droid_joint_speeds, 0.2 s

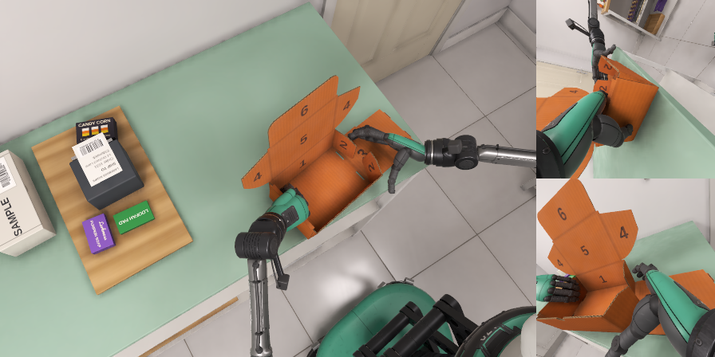R joints 40 68 -51 115 79 -11 58, 523 -122 46, 11 90 -43, 99 -10 5, 96, tips 15 -35 108, 21 129 107, 4 129 109, -13 129 106, -30 122 87. L joints 55 39 -40 95 84 -69 -77, 567 101 38, 48 -14 -87, 22 97 -3, 4, tips 16 -40 122, 21 -61 124, 5 -57 125, -13 -55 122, -28 -57 109. Torso joints 229. Base. Camera 393 317 962, 26 -24 -94, -63 -78 2

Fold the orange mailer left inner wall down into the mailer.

[0.03, -0.18, 0.26, -0.39, 1.23, -0.61, -1.46, 0.00, -0.001, -0.003, -0.005, 0.000, -0.004, 0.007, 0.000, 0.000, 0.000, 0.000, 0.005, -0.005, -0.001, 0.008, -0.008, 0.00, 0.00, 0.00, 0.00, 0.00, 0.00, 0.00, 1.00, 0.000, 0.000, 0.000, 0.000, 0.000, 0.000, 0.000, 0.000, 0.000, 0.000, 0.000, 0.000, 0.000, 0.000, 0.000, -0.002, 0.000, 0.000, 0.00]
